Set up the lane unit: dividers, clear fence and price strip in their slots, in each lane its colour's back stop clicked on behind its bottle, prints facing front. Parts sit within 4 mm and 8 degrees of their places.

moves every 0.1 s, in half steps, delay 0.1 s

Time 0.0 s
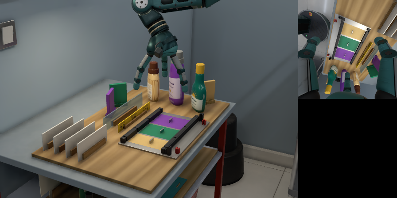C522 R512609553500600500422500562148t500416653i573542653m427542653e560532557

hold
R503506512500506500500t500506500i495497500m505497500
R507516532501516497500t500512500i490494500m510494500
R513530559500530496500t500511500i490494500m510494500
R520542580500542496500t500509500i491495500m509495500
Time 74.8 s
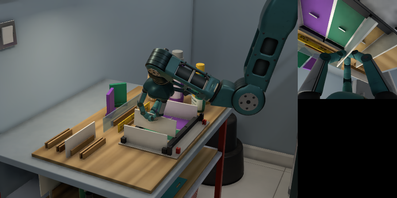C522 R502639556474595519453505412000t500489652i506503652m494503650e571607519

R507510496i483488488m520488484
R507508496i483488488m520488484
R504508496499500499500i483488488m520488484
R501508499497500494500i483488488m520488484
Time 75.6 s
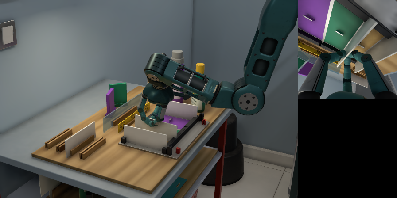C522 R503644556478596517453505412000t500489652i506503652m494503650e571607519

R496506501i484489488m520488483
R499502501499500499500i484489488m520487483
Ri484489488
Ri484489488
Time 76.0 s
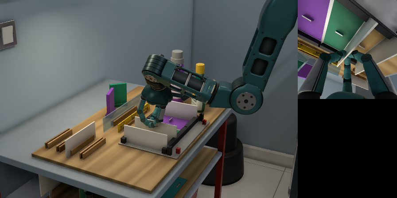C522 R503645556479597516453505412000t500489652i506503652m494503650e569606519

Rt500516491i488491492m514492491
Rt500506497i496497497m505497497
Rt500499500i501500500m499500500
Rt500499500
Rt500499500i501501500m498501500
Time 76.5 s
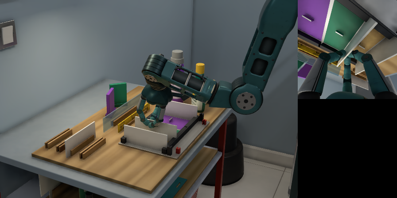C522 R503645556479597516453505412003t500487653i507504652m493504650e569606519

Rt500498500i502501500m498501500
Rt500495499i507504499m495503500
Rt500493499i510506499m494504501
Rt500496500i508505500m493504502
Rt500499500
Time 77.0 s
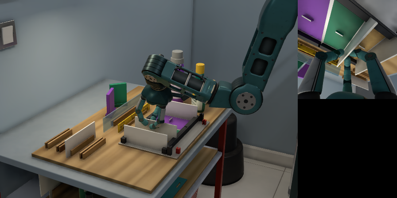C522 R503645556480597516453505412017t500480652i514508651m488507650e569606519

Ri501501501
Rt500501500m498501501
hold
hold
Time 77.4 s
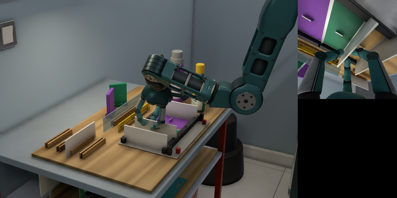C522 R503645556480597516453505412022t500481652i517510652m484509652e569606519

R500480500t500494500i505503500m494503500
R499458499t500492500i507504500m493504500
R486454497499490499500
R472460493495478494500
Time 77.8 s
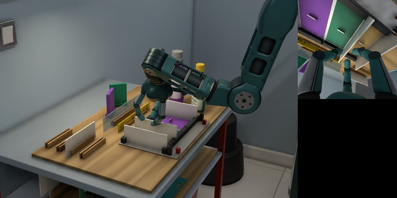C522 R502640556479597516454505411033t500475652i521512652m479512652e568606520

R450466489492460491500m498501500
R431472484491444490500
R422478479491434490500
R417482478492428488500
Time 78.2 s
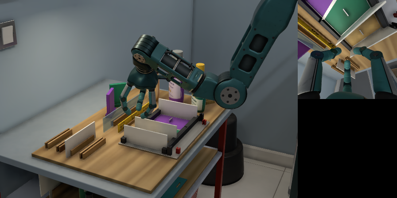C522 R490633553483599503487501401038t500473652i524514652m476514652e558603522

R416484479495426491500
R415486478496424496500
R415490475497424497500
R413496473499426501500
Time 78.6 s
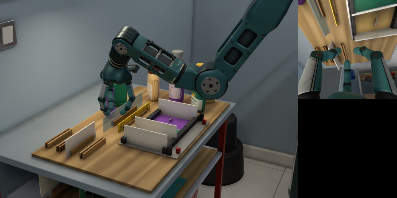C522 R472629548492599492543496410038t500473652i524514652m476514652e546597524

R415502475500430506500
R419508477501436507500
R434518481500450508500
R454528485498466507500
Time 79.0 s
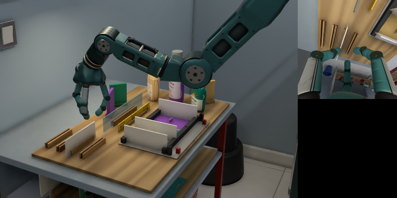C522 R453630542495599489581498442038t500473652i524514652m476514652e535590526

R476536492500482506500
R492536497500494503500
R501522499
R501506499
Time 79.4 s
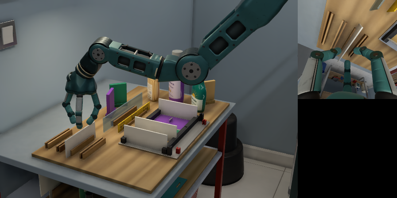C522 R449637541494599488588500452038t500473652i524514652m476514652e532587527

hold
hold
R500514500t500505500i496498500m504498500
R499528501500498500500
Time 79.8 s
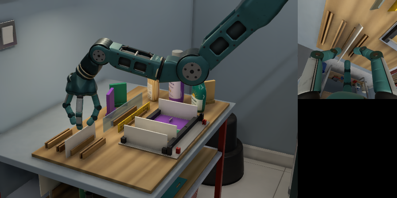C522 R449638541493599488588500452038t500473652i524514652m476514652e533588527

R499534501t500505500i496498500m504498500
R500532500t500505500i496498500m504498500
R500526500t500505500i496498500m504498500
R501516499t500505500i496498500m504498500
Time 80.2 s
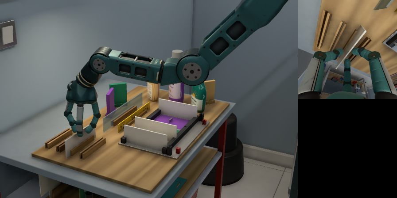C522 R449645541494599488588500453026t500480652i519511652m481511652e533588527

R500506500t500505500i496498500m504498500
Rt500505500i496498500m504498500
R500500500t500505500i496497500m504497500
Rt500505500i496497500m504497500
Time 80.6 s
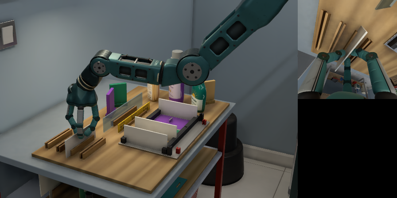C522 R449646541494599488588500453015t500486652i515508653m485508653e533588527

Rt500505500i495497500m504497500
Rt500501500i495497500m505497500
Rt500499500i495497500m500500499
Ri494496499
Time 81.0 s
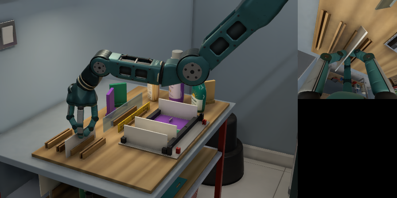C522 R449646541494599488588500453008t500488653i511506653m489506653e533588527

Ri494496499
Rt500509496i490494494m510494496
Rt500516491i483490487m519489489
Rt500522488i477487481m524486484
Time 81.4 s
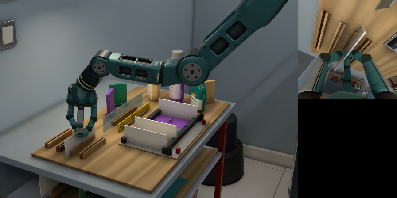C522 R449646541494599488588500453003t500488653i507504653m492505651e533588527

Rt500521488m520489486
hold
R500496500m520489486
R500478500i479488484
R500458500
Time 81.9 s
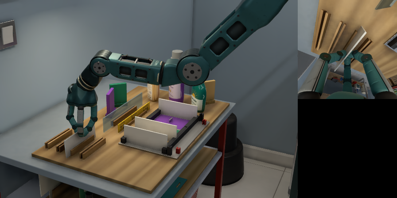C522 R449646541494599488588500453000t500488652i506503652m494503650e533588527

R507448505500504500500
R519448512501510499500
R544450527503524494500
R567454541505538493500
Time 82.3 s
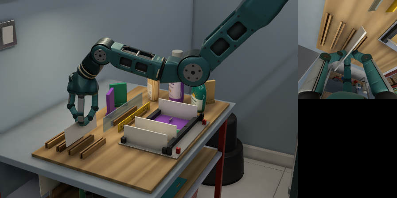C522 R451636542493599489586500450000t500488653i506503652m494503650e534589527

R584462551503550494500
R594472555504558496500
R599478555504564496500
R600484553504566499500
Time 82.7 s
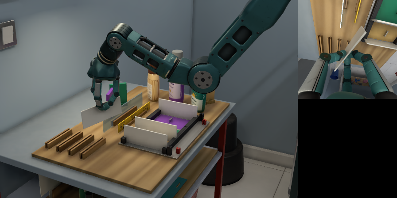C522 R468627553493600494563500423000t500488653i506503652m494503650e542595527

R598492548503568500500
R598498546501568501500
R597504541503570503500
R597510538503570503500
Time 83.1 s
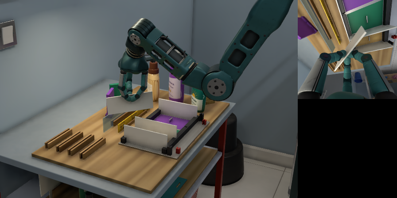C522 R489625563490599500518501402000t500488653i506503652m494503650e553600528

R595518535504566502500
R588528531504560502500
R570536523504548502500
R549542515503536500500
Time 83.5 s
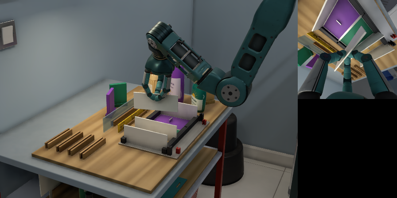C522 R510629571488599507469503405000t500488653i506503652m494503650e564604527

R527542508501518499500
R507536502
R500520500501500499500
hold
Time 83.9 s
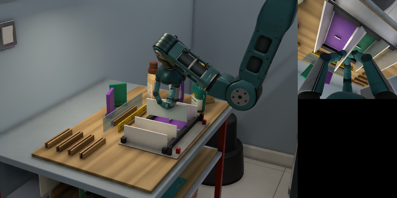C522 R517637573489599510454504412000t500488653i506503652m494503650e569606525

hold
hold
R503502497497500497500
R503506497497502494500
R501508499496502493500
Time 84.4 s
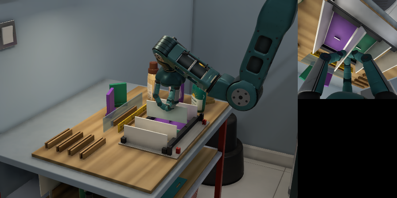C522 R517638573491599510454505412000t500488653i506503652m494503650e569606525

R497508500496500493500
R497508500
R499510501499500499500t500521488i480488485
R496510504
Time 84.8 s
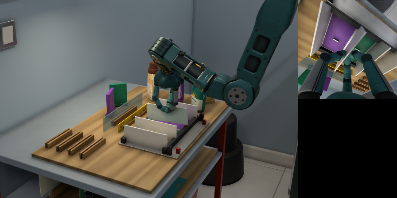C522 R517640573495600508453505412000t500488653i506503652m494503650e567605526

R493508504501500501500
R494506503503500503500
R499508499503500506500
R501510499504500507500
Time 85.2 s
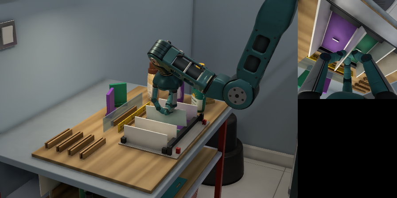C522 R516642574495599509453505412000t500488653i506503652m494503650e567605526

R501512499503500506500i479488483
R503512497503500506500
R504512499503500506500
R503508497t500520488
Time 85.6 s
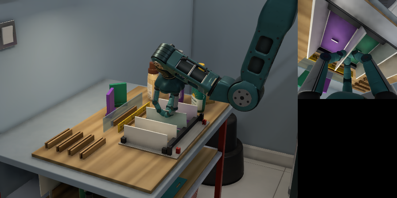C522 R516645573490599511453505412000t500489653i506503652m494503650e571606524

hold
R500502500
hold
Rt500515492i484491488m515491490
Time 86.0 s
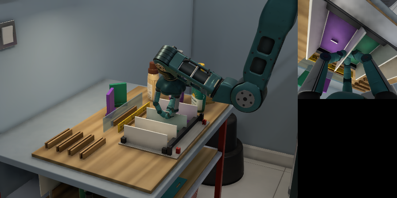C522 R517645573489599512453505412000t500488652i506503651m494503650e572607523

Rt500505498i494497497m505497497
Rt500499500i501500500m499500500
Rt500499500
Rt500499500i501501500m499501500
Rt500499499i502501499m498501499
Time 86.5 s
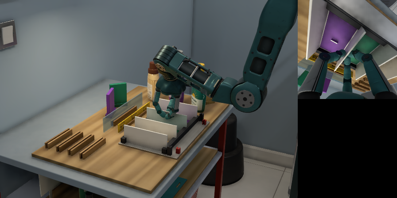C522 R517645573489599511453505412004t500486653i507504652m493504651e572607523

Rt500495499i506503499m495503500
Rt500493499i509505500m492505501
Rm492504502
Rt500499500i505503501
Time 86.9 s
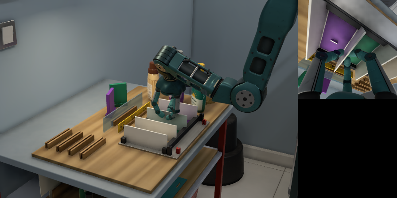C522 R517646573489599511453505412017t500480652i513508651m487507651e572607523

hold
hold
R500482500t500494500i506504500m493504500
R500464500t500492500i507504500
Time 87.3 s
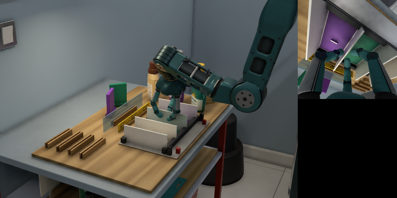C522 R517645573489599511453505412022t500480652i517510652m484509652e572607523

R494458505500496500500
R484462515499492499500
R465470532497482494500
R448478550495472491500
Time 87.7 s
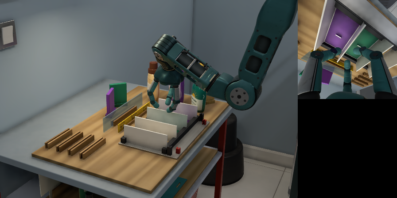C522 R514637575489599510457505410037t500473652i523513652m477513652e569606525

R433488564494464487500
R426498570494458487500
R432510565493458490500
R442520555496462493500
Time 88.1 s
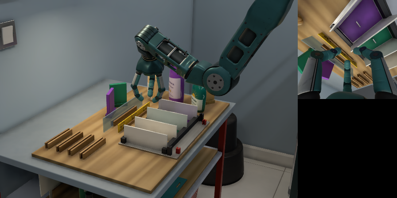C522 R500635589497600503484502401037t500472652i523513652m477513652e554599536

R456528540496472496500
R471534524499482499500
R485536511500492500500
R497532503
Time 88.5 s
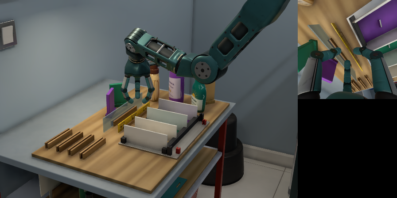C522 R491641597501600500503500400037t500472652i523513652m477513652e546593543

R500518500
hold
hold
hold
